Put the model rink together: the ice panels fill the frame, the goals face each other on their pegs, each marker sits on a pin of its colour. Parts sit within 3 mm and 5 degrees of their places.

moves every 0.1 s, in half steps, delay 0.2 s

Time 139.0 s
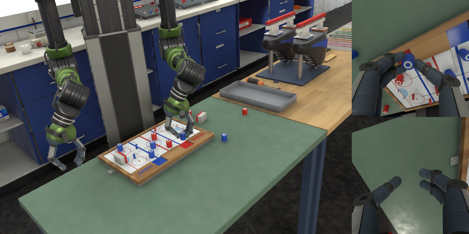C527 R400646472500600500582500557031t500475646i512523647m488524647e381593561 L489650510507600501401507485010t500514645i512484647m488487646e489592597

L351512531501548503500
L370518528501540503500
L401522518499530502500
L433524513499518502500
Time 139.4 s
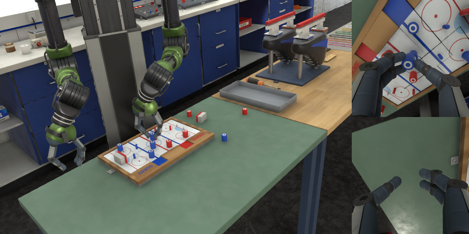C527 R400646472500600500582500557031t500475646i512523647m488524647e382593561 L461651515507600499402507516010t500514645i512484647m488487646e493592597

L464518506499510502500
Lt500489496i500514494m500506498
hold
L499500502501500503500
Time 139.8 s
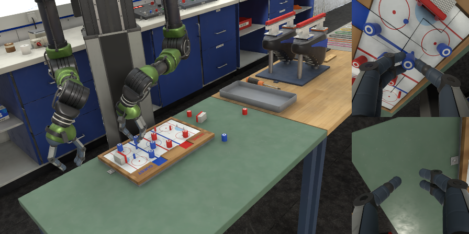C527 R400646471500600500582500557031t500475646i512523647m488524647e382593561 L447655518507600498405507530010t500514645i512484647m488487646e494593593

hold
hold
hold
L501500503
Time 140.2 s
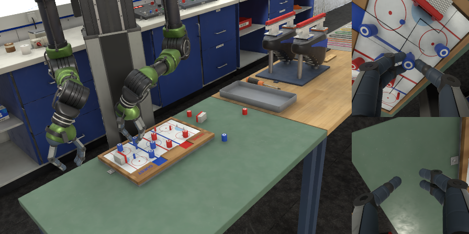C527 R400646472500600500582500557031t500475646i512523647m488524647e381593561 L446655518506600499405506531011t500514645i512484646m488488646e493593593

L501502503502498501500
L501506503
L499508502
L499512502
L499512502
